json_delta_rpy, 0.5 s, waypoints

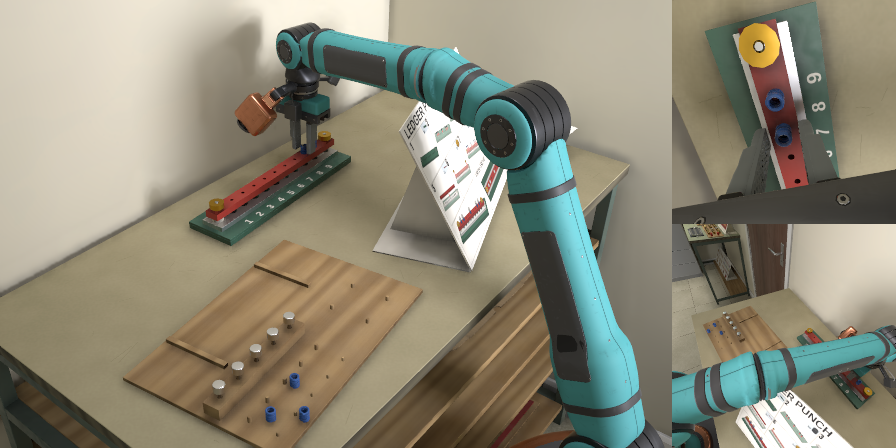R 874 -139 74, 0 1 -100, -100 -7 0, 28. Base. Camera -143 1001 878, 53 -65 -55, -78 -63 0

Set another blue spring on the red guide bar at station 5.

{"arm": {"position": {"x": -6.3, "y": 7.8, "z": 25.0}, "rotation": {"roll": -0.1, "pitch": -0.1, "yaw": -0.5}}, "base": {"forward": 0.0, "left": -0.1, "turn_left": 0.0}}
